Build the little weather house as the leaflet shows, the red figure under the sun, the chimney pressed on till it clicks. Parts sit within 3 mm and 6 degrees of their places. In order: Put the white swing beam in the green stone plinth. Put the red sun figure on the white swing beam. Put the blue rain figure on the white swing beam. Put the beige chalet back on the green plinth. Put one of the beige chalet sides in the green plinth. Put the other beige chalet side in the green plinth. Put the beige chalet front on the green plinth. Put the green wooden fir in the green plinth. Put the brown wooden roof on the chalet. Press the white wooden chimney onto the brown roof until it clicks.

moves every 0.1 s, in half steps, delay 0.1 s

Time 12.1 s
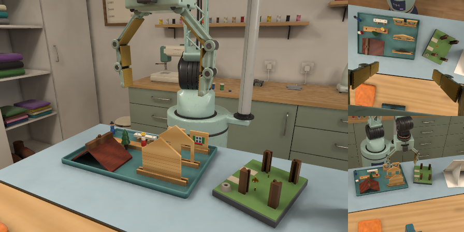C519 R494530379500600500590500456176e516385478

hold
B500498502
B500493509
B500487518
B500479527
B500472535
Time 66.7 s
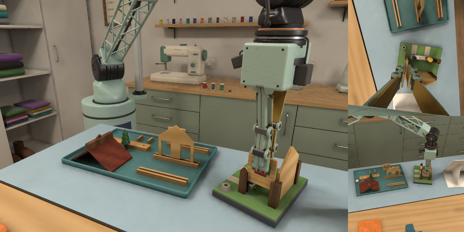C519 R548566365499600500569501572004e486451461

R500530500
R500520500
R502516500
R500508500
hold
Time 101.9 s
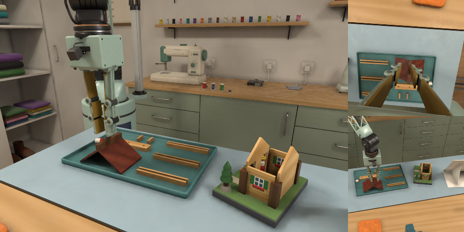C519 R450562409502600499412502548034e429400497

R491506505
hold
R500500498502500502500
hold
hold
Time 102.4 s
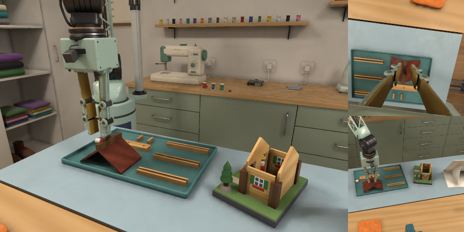C519 R446563410501600500410501545034e428400497

hold
R504512501
R508526501
R508538499502500500500
R504540499
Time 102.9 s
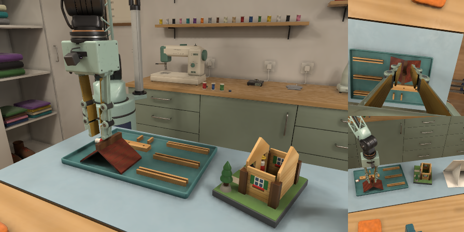C519 R447566410500600500411500545034e429402494

R500534498
R500520502
R500508500
hold
R500500500
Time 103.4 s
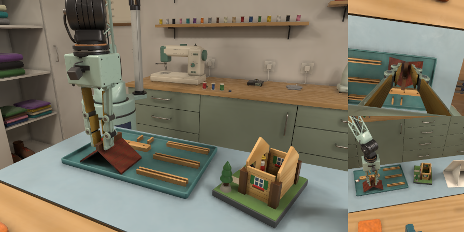C519 R448573410500600501411500545034e430404491

R500498502500498500474
R500500500
R500500500500500500500
hold
hold
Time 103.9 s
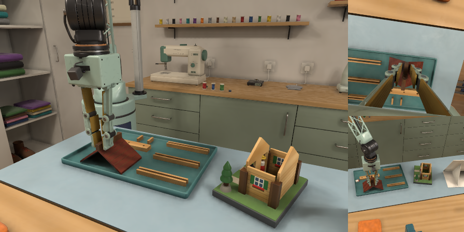C519 R447573410500600501410500544024e430404491

hold
hold
hold
R500482500
R504462499500502500500
R519440497500510500500
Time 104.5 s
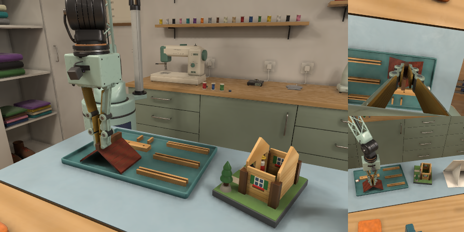C519 R447572410500600501410500544013e430404492

R538434489500520500500
R569438481500534500500
R595448473502548500500
R609456471502554500500
R611458469500556498500
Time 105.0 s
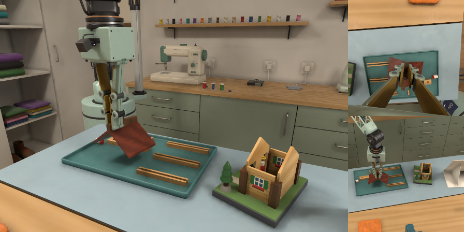C519 R464554406499600501428499569013e438402497

R613458471499556496500
R611458471499556496500
R611458471501556496500
R611460469500556498500
R613466469498556498500
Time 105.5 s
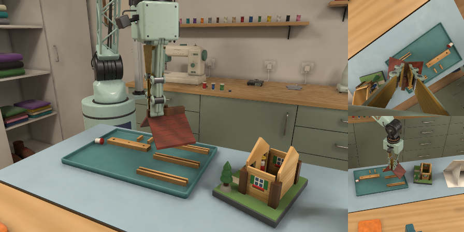C519 R491543398499600501467499595013e448406494

R615468470498558498500
R615470470499558496500
R616474468499558496500
R616476468499558496500
R618480468499558496500
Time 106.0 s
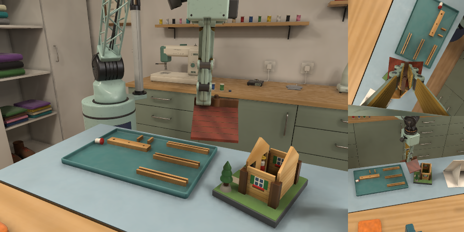C519 R521534390499600501521500598013e464416487

R613486469499556496500
R605490472499554496500
R584506477499542496500
R559522484499528496500
R530530490499514496500
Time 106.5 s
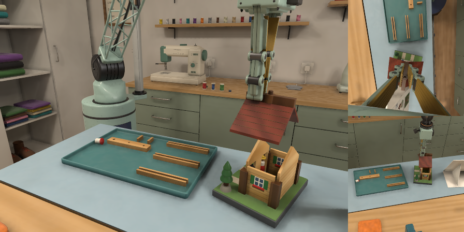C519 R550531382499600501566500575013e483433476

R511524495
R500514500498502498500
hold
R500500500
hold
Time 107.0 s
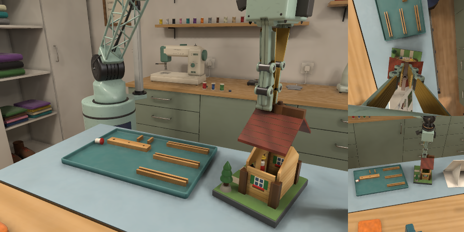C519 R552535382501600500569500572013e483434476

hold
hold
R500514500
R500530500
R500548500
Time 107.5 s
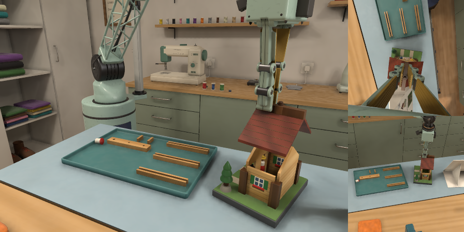C519 R552537382501600500569500572013e484435476

R500554500
R500550500
R500538500
R500524502
R500518500
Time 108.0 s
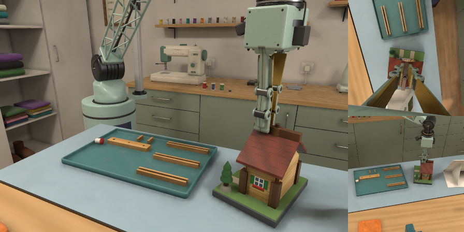C519 R552549382500600500569499572013e485437474

R500512500
R500510500
hold
hold
hold
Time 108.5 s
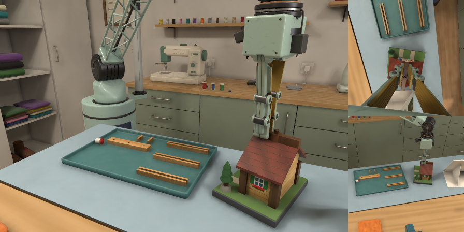C519 R553552382501600500569499572013e485437474

R500502500500500500513
hold
hold
hold
hold
hold
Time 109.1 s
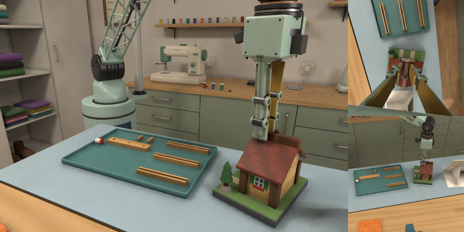C519 R552553382501600500569499572026e485437474

R500482500
R496460501502500500518
R481442509504498503500
R463444519505496507500
R436468538507492509500
